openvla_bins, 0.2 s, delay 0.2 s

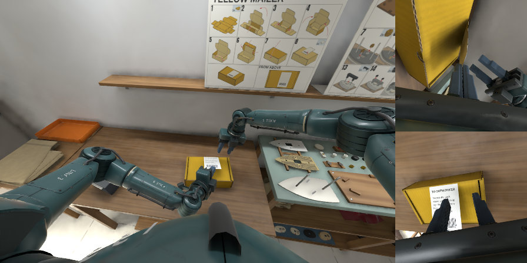R 129 94 642, -21 73 65, 98 16 13, 40. L 66 170 582, 44 -26 86, 0 -96 -29, 0. Base. Head 8 42. Camera 640, 0 -74 -67

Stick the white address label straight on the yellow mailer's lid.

111 137 135 128 134 121 93 128 135 131 128 128 128 0 128 128 128 128 128
